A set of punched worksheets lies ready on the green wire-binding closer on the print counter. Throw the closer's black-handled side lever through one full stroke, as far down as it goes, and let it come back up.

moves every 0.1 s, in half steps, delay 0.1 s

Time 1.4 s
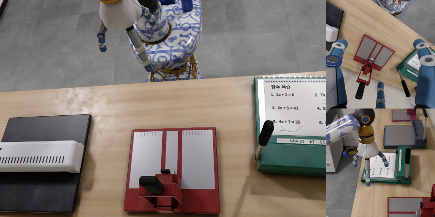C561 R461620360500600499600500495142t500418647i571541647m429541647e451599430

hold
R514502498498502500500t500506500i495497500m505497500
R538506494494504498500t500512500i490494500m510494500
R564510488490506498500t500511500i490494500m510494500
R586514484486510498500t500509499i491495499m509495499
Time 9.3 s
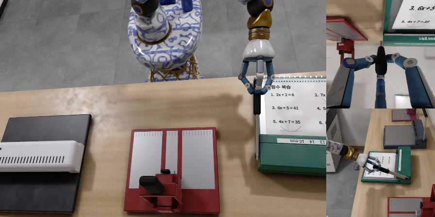C561 R541677353490551415583457465014t500484644i515510645m490506641e487603442

R494416434514500498500t500499499i501501499m499501499
R492426424514500498500t500499499i501500499m499500499
R490436416512500498500t500499499i502501499m499501499
R488448410510500498500t500490501i510505501m489506503
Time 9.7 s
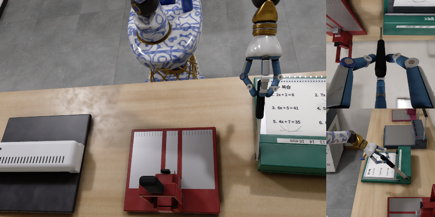C561 R539660340490560421582460460019t500481645i517511645m488508641e483602438

R488460406510500498500t500480501i514507501m479512504
R488468412510500498500t500476501i517509501m472516504
R492476426510500498500t500479501i517509501m468518502
R494474444506500500500t500483500i517510500m468518498
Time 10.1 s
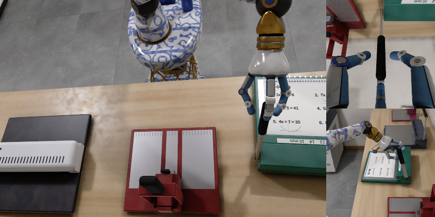C561 R537651320491567427582463456054t500464646i529517646m470518645e485610424

R496462460t500484500i518510500m469517495
R498446480t500483500i517510500m481511497
R498436498t500482500i517510500m493504501
R502434524t500482500i517509500m497502503
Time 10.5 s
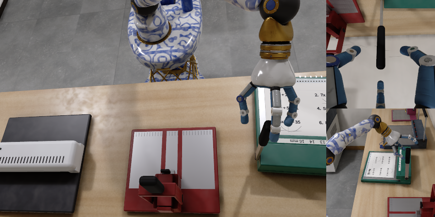C561 R536643311491570429582465455111t500442646i549529647m434538643e489619415

R508442554t500482500i516509499m497502503
R510452580i511506499m497502502
R510466594
R510480590t500498500i502501500
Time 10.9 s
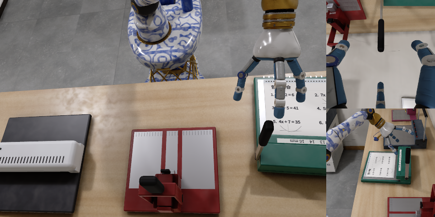C561 R537631322491569428582464455142t500420647i569540646m429541646e488614421

R510490578
R506496554
hold
R500500504
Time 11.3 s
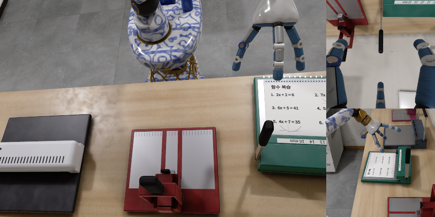C561 R539628339491569428582464455142t500418646i571541646m429541646e483604434

hold
R500500500
hold
hold
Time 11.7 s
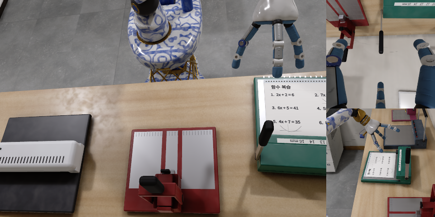C561 R539628339491569428582464455142t500418646i571541646m429541646e483604434

R502500500
hold
hold
hold
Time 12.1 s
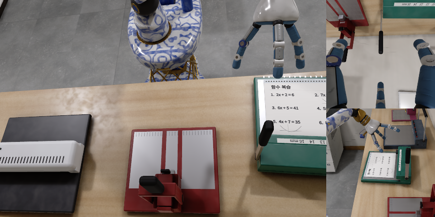C561 R539628339491569428582464455142t500418646i571541646m429541646e484604433

hold
hold
hold
hold
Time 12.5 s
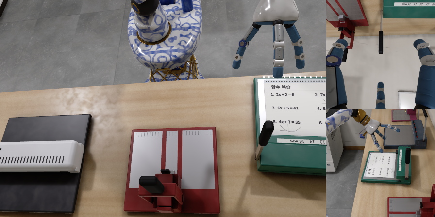C561 R539628339491569428582464455142t500418646i571541646m429541646e484604433

hold
hold
hold
hold
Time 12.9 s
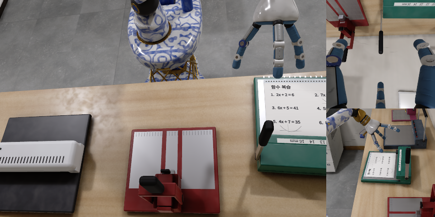C561 R539628339491569428582464455142t500418646i571541646m429541646e484604433

done
